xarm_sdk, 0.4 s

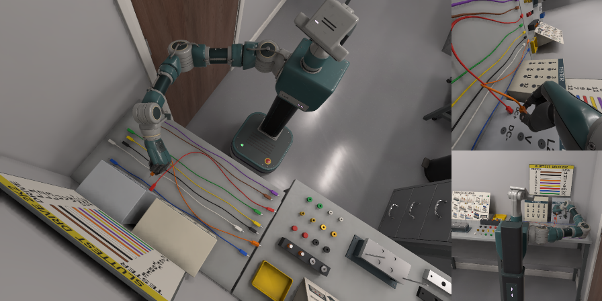R 665 -278 134, 67 -7 -74, 11 99 0, 0, tips 15 36 124, 17 57 126, 7 45 63, -10 43 56, -22 42 51. Base. Camera 704 -1 1003, -28 -11 -95, -55 84 6
arm.set_servo_cartesian([665.3, -277.5, 133.7, 179.8, 42.7, 173.5])
arm.set_gripper_position(0)
arm.move_thumb(14.7, 36.1, 123.7)
arm.move_index(16.8, 56.9, 125.6)
arm.move_middle(6.7, 44.9, 62.8)
arm.move_ring(-9.9, 42.7, 55.6)
arm.move_little(-22.0, 42.0, 50.8)
base.move(0.0, 0.0, 0.0)

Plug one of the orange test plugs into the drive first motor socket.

arm.set_servo_cartesian([689.1, -266.1, 120.2, 179.6, 42.6, 180.7])
arm.move_thumb(18.7, 52.1, 118.7)
arm.move_index(18.8, 40.9, 119.6)
arm.move_middle(6.6, 44.7, 62.5)
arm.move_ring(-9.8, 42.1, 56.2)
arm.move_little(-21.7, 42.0, 50.8)
base.move(0.1, 0.0, 0.0)
